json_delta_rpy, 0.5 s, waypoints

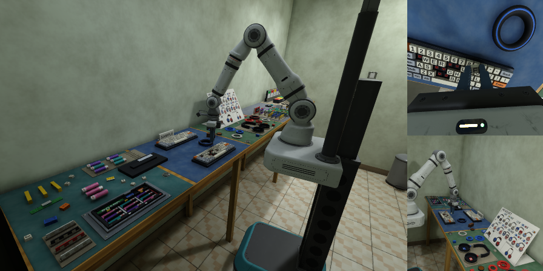R 495 50 79, -1 0 -100, 22 -98 0, 17. Base. Camera 35 1050 523, 43 -83 -36, -88 -47 3

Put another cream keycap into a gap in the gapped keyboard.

{"arm": {"position": {"x": -36.9, "y": 80.7, "z": -33.3}, "rotation": {"roll": -0.1, "pitch": 0.1, "yaw": -22.3}, "grip": 0.08}}
